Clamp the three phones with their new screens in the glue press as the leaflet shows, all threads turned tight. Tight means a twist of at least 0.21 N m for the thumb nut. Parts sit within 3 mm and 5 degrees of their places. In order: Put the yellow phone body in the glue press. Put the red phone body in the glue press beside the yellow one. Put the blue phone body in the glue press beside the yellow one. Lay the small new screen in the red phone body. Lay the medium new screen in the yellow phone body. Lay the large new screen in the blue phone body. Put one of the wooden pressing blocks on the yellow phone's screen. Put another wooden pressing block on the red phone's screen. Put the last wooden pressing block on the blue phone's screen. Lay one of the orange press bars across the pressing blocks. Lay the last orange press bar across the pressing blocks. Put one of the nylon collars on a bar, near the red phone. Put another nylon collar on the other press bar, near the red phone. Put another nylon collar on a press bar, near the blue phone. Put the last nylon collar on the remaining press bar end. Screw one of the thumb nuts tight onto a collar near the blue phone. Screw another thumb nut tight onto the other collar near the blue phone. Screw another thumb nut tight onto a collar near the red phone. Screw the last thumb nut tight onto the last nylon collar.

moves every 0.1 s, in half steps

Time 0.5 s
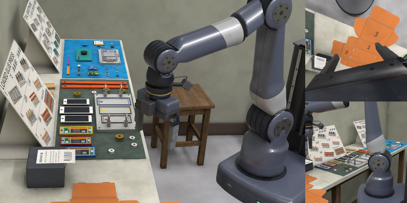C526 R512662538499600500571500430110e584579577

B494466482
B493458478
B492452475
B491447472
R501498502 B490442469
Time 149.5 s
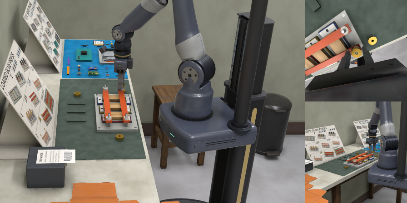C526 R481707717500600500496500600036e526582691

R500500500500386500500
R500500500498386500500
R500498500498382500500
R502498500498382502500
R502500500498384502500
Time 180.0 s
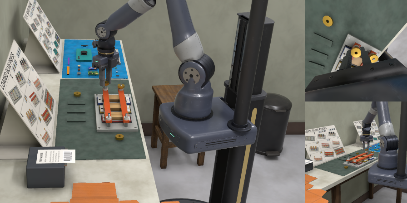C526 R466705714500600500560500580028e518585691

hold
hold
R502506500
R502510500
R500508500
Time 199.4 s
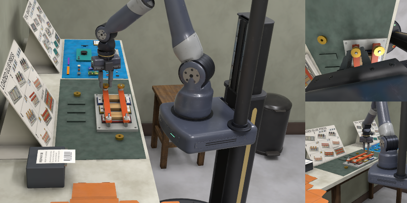C526 R466707714500600500596500527027e517586692

R500500500502614500500
R500500500502614498500
R500500500502616498500
R500500500502614498500
R500500500500614500500
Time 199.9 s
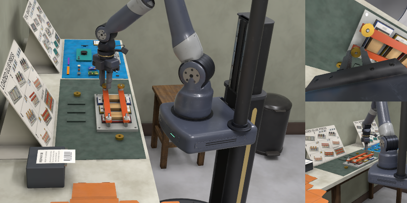C526 R466707715500600500568500427027e517586692

R500500500500614500500
R500500500502616500500
R500500500502616500500
R500500500502618498500
R500500500502616498500
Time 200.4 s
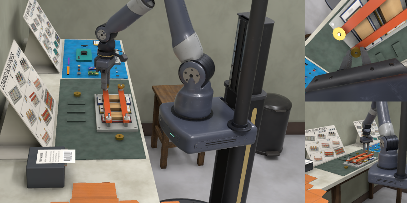C526 R466707715500600500467500406027e516586692

R500500500502616500500
R500500500502614500500
R500500500502618500500
R500500500502618498500
R500500500502614498500
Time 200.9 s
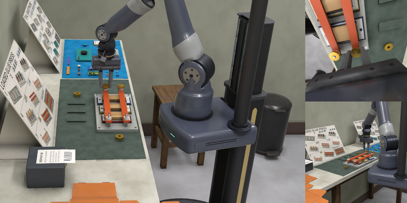C526 R466708715500600499401500487027e517586692

R500500500502616498500
R500500500502616498500
R500500500502616498500
R500500500502614498500
R500500500502614498500
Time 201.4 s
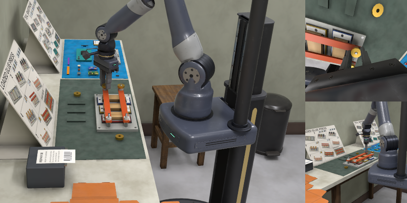C526 R466708715500600500443500582027e516586692

R500500500502614500500
R500500500500602500500
R500500500500582500510
R500500500502546500509
R500500500500516500500
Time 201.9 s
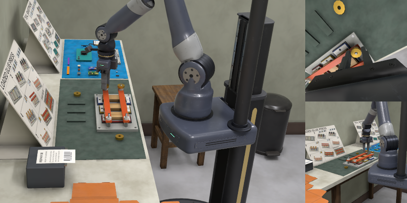C526 R466708715500600500520500598036e516586692

hold
R502500500500492500500
R502500500500450500500
R500498498500406500500
R500498500500384500500
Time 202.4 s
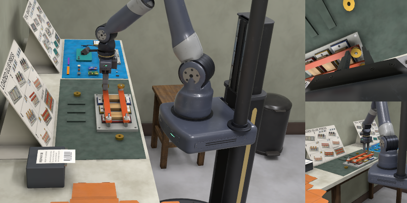C526 R466708715500600500496500600036e516586692

R500500500500382500500
R500500500498384500500
R502500500498382500500
R502500500498382500500
R500498500498382500500
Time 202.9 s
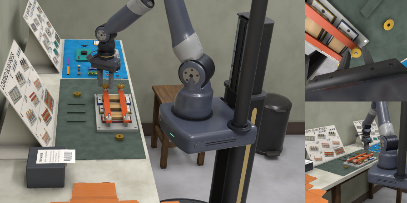C526 R466708715500600500404500530036e516586692

R500498500498382500500
R502500500500382502500
R502500500500382502500
R500500498498382500500
R500500500498382500500
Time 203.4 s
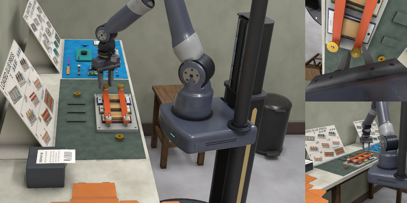C526 R466708715500600500424500435036e516586692

R500500500500384500500
R502498500500380500500
R502498500498382500500
R500500500498384500500
R500500500500382500500
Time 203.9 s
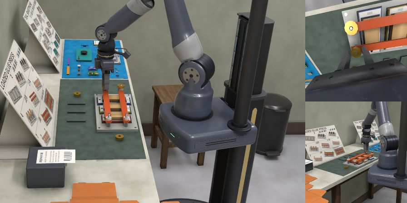C526 R466708715500600500536500407036e516586692

R500500500500384500500
R502498500498384500500
R502498500498396500500
R500500500500416502480
R500500498500454502500
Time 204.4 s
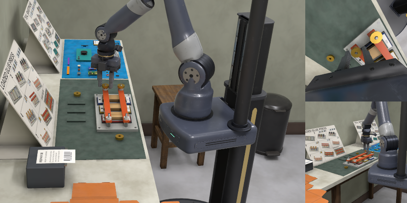C526 R466708715500600500598500479035e516586692

R500500498500484500500
R500498500
hold
hold
R500498500500548500500
R500498500500594500500
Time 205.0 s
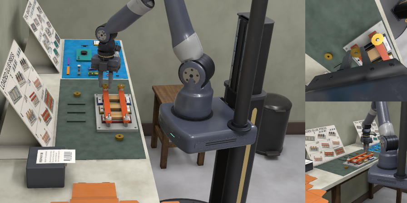C526 R466708714500600500598500481027e516586692

R500498500500610500500
R500498500502612498500
R500498500502614498500
R500498500502612500500
R500498500502610500500
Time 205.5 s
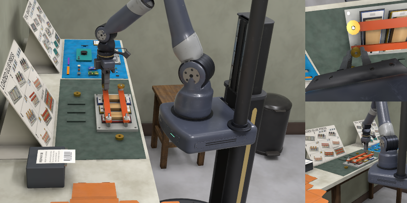C526 R466708714500600500533500406027e516586692

R500498500502612500500
R500498500502612500500
R500498500502612500500
R500500498502612498500
R500500498502610498500
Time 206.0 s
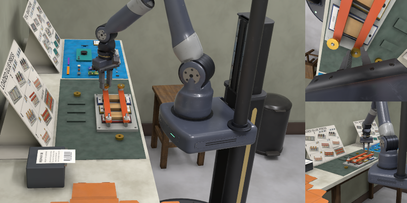C526 R466708715500600499426499433027e516586692

R500498498502610498500
R500498498502612498500
R500500498502614498500
R500500498502610500500
R500500498500598500500
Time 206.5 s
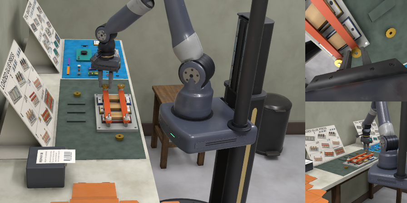C526 R466708714500600500404500528029e516586692

R500500500500582500500
R500500500500548500500
R500498500500518500500
hold
hold
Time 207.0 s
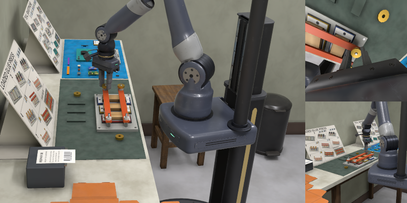C526 R465708714500600500422500563028e516586692

R502498500500500500510
hold
hold
hold
R500490500
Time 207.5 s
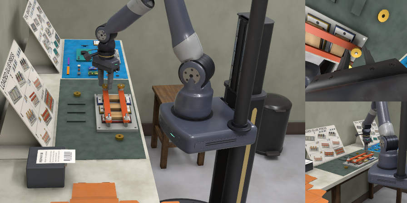C526 R466708714500600500422500563038e516586692

R500472500
R494466502500486500500
R482474503500460500500
R470484504500440500504
R468492501500432500500
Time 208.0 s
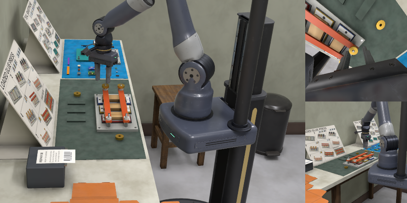C526 R463701715500600500411500546038e518585691

R466496503500428500500
R464500503500426500500
R466502503498426500500
R466504503498428500500
R466508503500428502500
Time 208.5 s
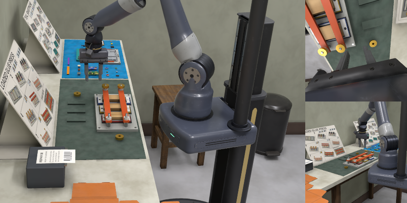C526 R452701716500600500404500472042e511588692

R466510503500426502500
R466514503500426500500
R466516503500426500500
R468522503498428500500
R468526503498428500500
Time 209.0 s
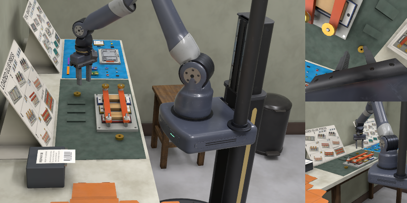C526 R442706717500600500445500417042e503594694

R468532503500432500500
R472538502500440502500
R482532501500458502500
R492516501500480500500
hold
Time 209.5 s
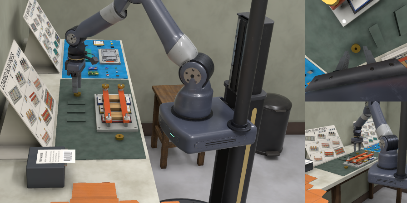C526 R436714717501600500488500401042e495600696

R502498500
hold
hold
R502500500500488502500
R504504500500474502500
R504510500500470500500
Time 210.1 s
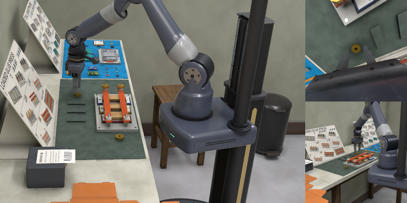C526 R436714717500600500498500400042e496600696

R502516500500472500500
R502522500500484500500
R502526498500494500500
R502518500
R500506500
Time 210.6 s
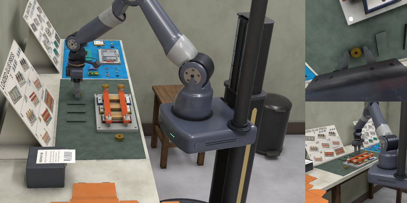C526 R436720717500600500511500401042e493603697

hold
hold
R502500500500500500474
hold
hold
hold
